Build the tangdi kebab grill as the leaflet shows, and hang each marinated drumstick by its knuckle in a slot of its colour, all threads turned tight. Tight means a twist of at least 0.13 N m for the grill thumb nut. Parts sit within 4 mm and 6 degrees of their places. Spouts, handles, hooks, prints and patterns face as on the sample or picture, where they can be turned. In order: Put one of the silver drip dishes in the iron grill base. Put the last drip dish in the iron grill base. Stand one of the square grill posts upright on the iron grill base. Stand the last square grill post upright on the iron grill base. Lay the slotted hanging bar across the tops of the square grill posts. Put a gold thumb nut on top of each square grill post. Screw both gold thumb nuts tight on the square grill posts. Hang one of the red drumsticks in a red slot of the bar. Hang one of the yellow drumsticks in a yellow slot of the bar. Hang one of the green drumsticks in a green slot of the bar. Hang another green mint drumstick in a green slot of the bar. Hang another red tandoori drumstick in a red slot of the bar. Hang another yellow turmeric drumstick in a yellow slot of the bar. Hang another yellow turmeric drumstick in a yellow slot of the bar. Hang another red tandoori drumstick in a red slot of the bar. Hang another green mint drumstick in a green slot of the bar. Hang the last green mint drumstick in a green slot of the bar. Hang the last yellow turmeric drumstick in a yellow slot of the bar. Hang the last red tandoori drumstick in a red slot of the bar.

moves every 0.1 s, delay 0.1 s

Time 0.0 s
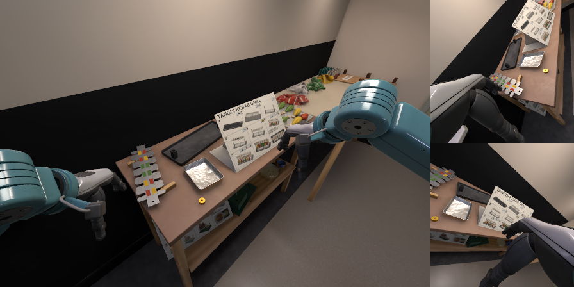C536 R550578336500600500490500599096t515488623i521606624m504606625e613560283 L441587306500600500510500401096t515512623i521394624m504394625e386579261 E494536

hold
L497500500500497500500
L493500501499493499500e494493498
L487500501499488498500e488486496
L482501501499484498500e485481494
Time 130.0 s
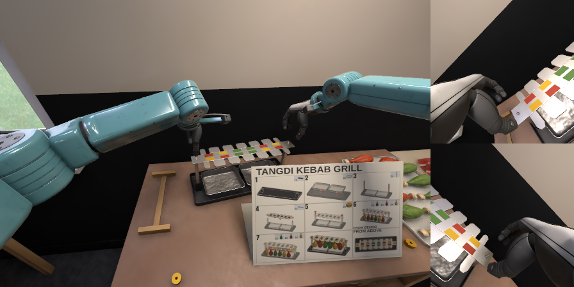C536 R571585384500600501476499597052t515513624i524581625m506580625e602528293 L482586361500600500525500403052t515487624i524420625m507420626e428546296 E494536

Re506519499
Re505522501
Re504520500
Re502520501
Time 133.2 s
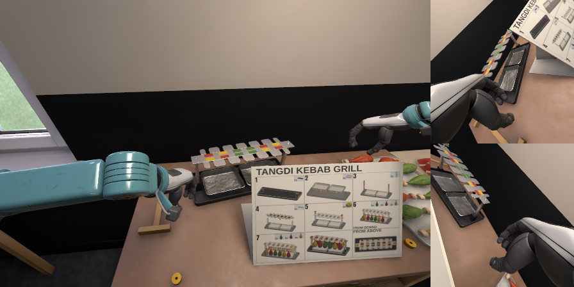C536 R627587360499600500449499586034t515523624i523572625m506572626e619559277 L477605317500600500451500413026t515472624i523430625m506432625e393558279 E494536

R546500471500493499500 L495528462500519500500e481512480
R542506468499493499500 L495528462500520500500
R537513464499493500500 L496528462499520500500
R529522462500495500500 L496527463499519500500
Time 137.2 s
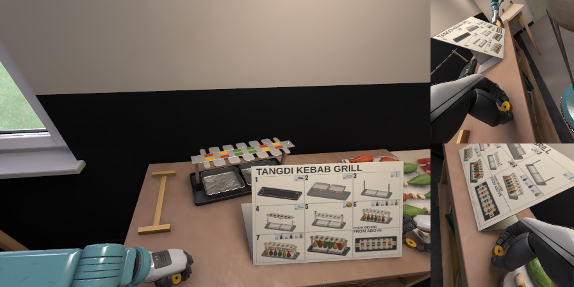C536 R647637309500600500435500576021t515529625i523565625m506564626e629574235 L474637287500600500414500450019t515470625i524436626m506436626e383571263 E494536

Rt500499500i500496500m500499500 Lt500496499i500504499m500501499
Ri500496500 Lt500491497i500506498m500503498
Rt500502499i501500500m500498499 Lt501486496i499508498m500504498
Rt501509498i500499499m500496498 Li499507498m500505498
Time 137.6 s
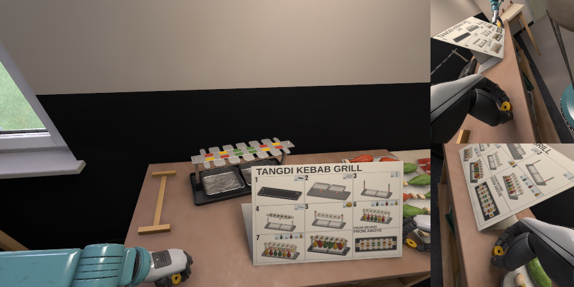C536 R647636309500600500435500576019t515528625i524563625m507563626e629574235 L474637287500600500414500450017t515469625i524437626m507437625e383571263 E494536

Rt501513497i500498499m500494498 Lt501487496i499507498
R500499500i499497499 L500498500m499506498
R500490501t500510498i499496499 L500490500
R500480501 L500481500i498508498
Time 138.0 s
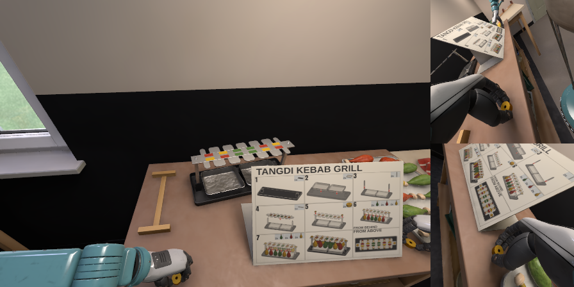C536 R647635309500600500435500576017t516531624i524563625m507563626e629573234 L474635287500600500414500450016t515468624i525438626m506437625e383570263 E494536

R500476500i499495499m499494498 L500478500t502487496
R501478499t501510497e505488497 L500480500t502486496i498508497
R500486500 L500488501
Rt501511497m500494498 L500495500
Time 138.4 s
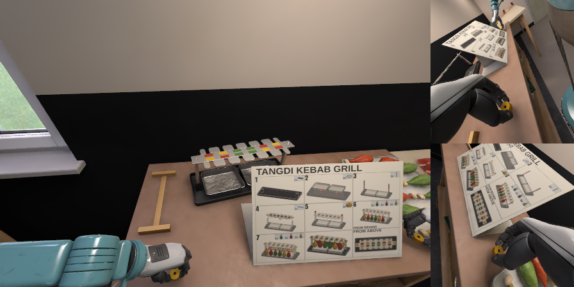C536 R647627310500600500435500576017t515531624i523563625m506563626e630569233 L474628288500600500414500450016t516468624i524437626m506437625e382566264 E494536

R500500500500500501500
hold
Rm500493497
hold
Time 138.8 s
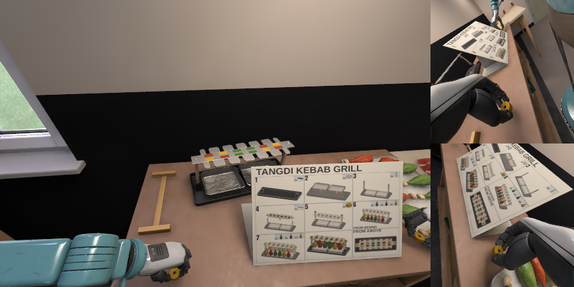C536 R647627309500600500435500576017t515531624i524563625m506563626e630569233 L474628287500600500414500450016t516468624i524437626m506437625e382566264 E494536

R501496506i499495498 L500498504500497500500
R503490517t501512496 L501494509500493500500
R505485525 L502491513500491500500
R505484526 L502490514500490500500
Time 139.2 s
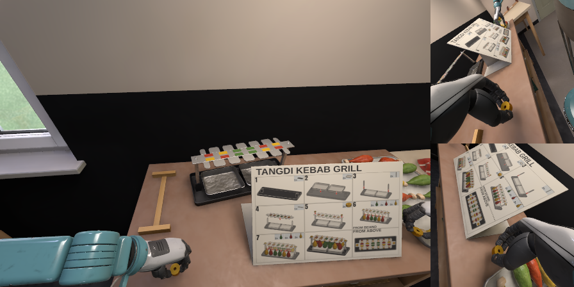C536 R648624315499600500435500576016t516531624i523563625m507563625e631566239 L474626291500600500418500443016t516468624i524437626m506437625e383566265 E494536

R506484525i499494498e501485529 L502490514500490500500
R506484524 L502490513500490500500
R506483525 L501490514500490500500
R503483528 L501489514500489500500
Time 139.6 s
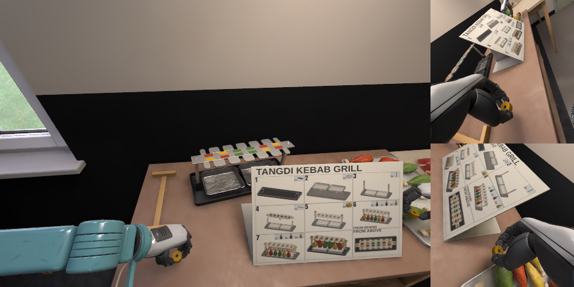C536 R651617325499600500435500576016t516531624i523563625m506562625e630563251 L475621296500600500427500431016t516468624i524437626m506437625e385566268 E494536

R502482531e484504542 L502489515500489500500
R498479534e481498546 L502487517501488500500
R491476539e479487549 L502485521501485500500
R483472543e477478546 L502483524500482500500
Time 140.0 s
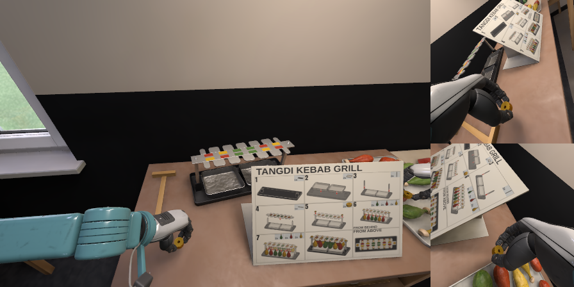C536 R650609339499600500435500576016t516531624i523563625m506562625e623561270 L475616304500600500441500419016t516468624i524437626m506437625e388565272 E494536

R472472542 L503482525500481500500
R465474539 L503481525500481500500e518492518
R459479534501501499500 L504481525500481500500e519490518
R455481530 L503481526500481500500
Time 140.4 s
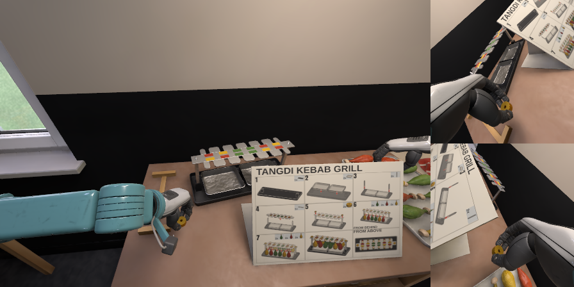C536 R636598355500600500435500576016t516531624i523563625m506562625e616558280 L477608314500600500466500406016t516468624i524437626m506437625e395563279 E494536

R452483527 L503481526501481500500
R452483527 L503481526501481500500
R452483528500501500500 L503481526500481501500
R452483528 L503481526500481501500
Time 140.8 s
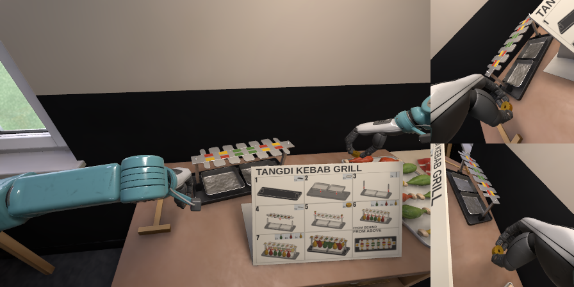C536 R616592366501600500436500577016t516531624i523563625m506562625e611560286 L478601325500600500493500400016t516468624i524437626m506437625e404560286 E494536

R451485527 L503481526501481500500
R450487525 L503482526501481500500
R449491524 L503483526500481500500
R448495522 L503486526500481500500
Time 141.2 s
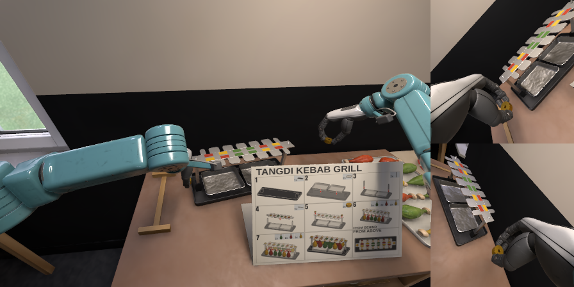C536 R595586377501600500436500577016t516531624i523563625m506562625e601558294 L479593336500600500521500402016t516468624i524437626m506437625e415556291 E494536

R448501519 L503488527501481500500e526486510
R450504515 L503491528501481500500e527481510
R460506511 L503492528500481500500t500486496e530481509
R472505507 L504494529500481500500e531487506
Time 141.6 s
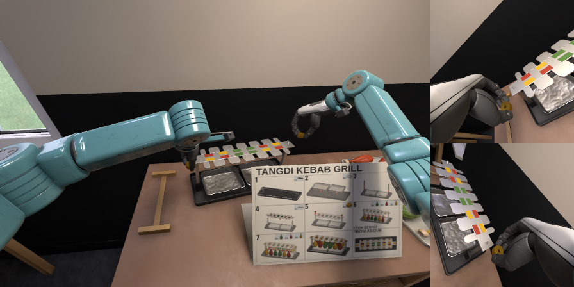C536 R575587384501600500436500577016t516531624i523563625m506562625e591559299 L480589348500600499547499412016t515468624i524437626m506437625e426549295 E494536

R487503503 L504497529501481500500e535491505
R496501500 L503500526501483501500
L502500521501486501500
L501500515501491500500e521493501
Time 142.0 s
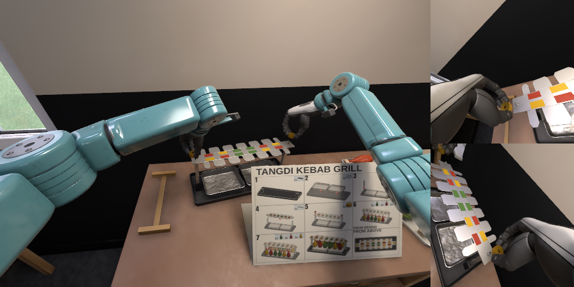C536 R572588385501600500436500577016t516531624i523563625m506562625e590560300 L482588358499600499567500426016t515468624i524438625m506437625e440546296 E494536

L501500507501496500500
L500499502
Rt500512497i500495499m499492497
hold
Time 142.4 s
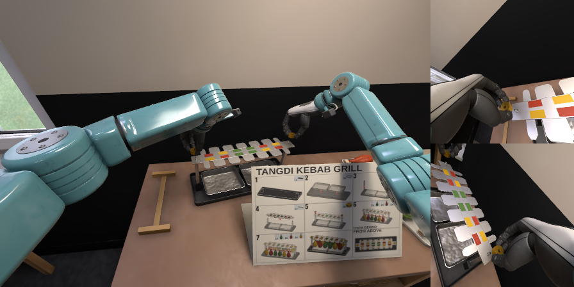C536 R572588385501600500436500577016t515531624i523563625m506562625e590560300 L482588360499600500570500428016t515468624i524438625m506437625e442545296 E494536

hold
hold
hold
R500501500
R499503500
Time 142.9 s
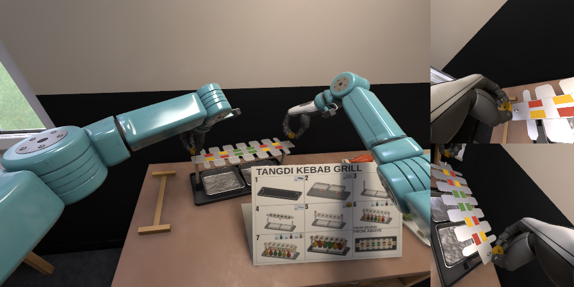C536 R572588385501600500436500577016t515531624i524562625m506562625e590560300 L482588360499600500570501428016t515468624i524438625m506437625e442545296 E494536

R499505500
R498505500
R498505499500501501500 Lt502486496
R498506499
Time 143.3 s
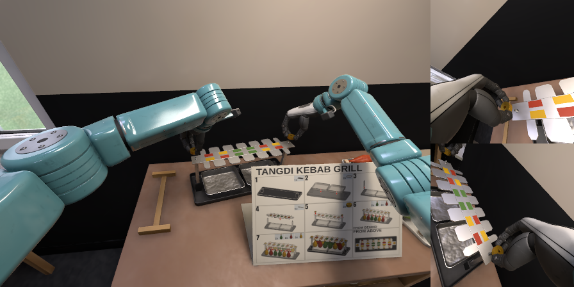C536 R571590384500600500437500577016t515531624i524562625m506562625e590562299 L482588360499600500570501428016t515468624i524438625m506437625e442545296 E494536

R499506499
R499506500
R499506500
R499506500
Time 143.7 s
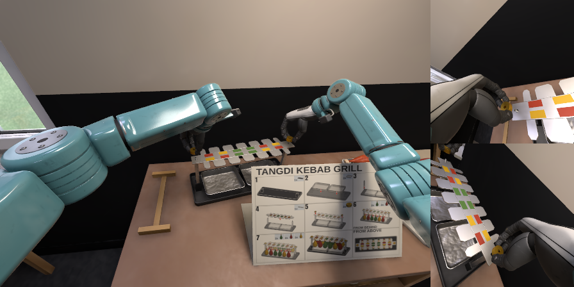C536 R571593384500600500437500578016t515531624i524562625m506562625e590563299 L482588360499600500570501428016t515468624i524438625m506437625e442545296 E494536

R500506500
R500506500
R500505500
R500503500
